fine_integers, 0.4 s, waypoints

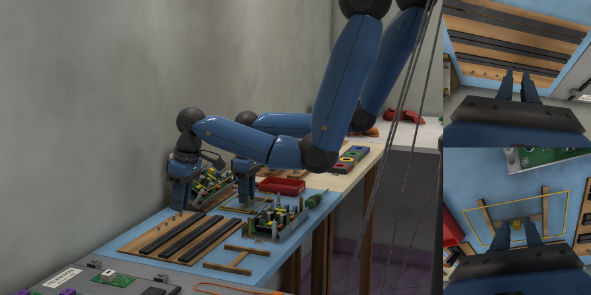R 492 -14 28, 0 0 -100, -7 100 0, 32. L 518 301 95, 17 2 -99, -9 100 0, 20. Base. Camera -392 1637 650, 49 -84 -24, -86 -50 -1
49235,-1397,2835,-1033,31388,9,3232,51798,30076,9542,-1292,29686,128,2046,0,0,0

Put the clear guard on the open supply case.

49253,-1393,2839,-1035,31372,22,144,51785,30073,9551,-1291,29686,128,2046,3,7,0
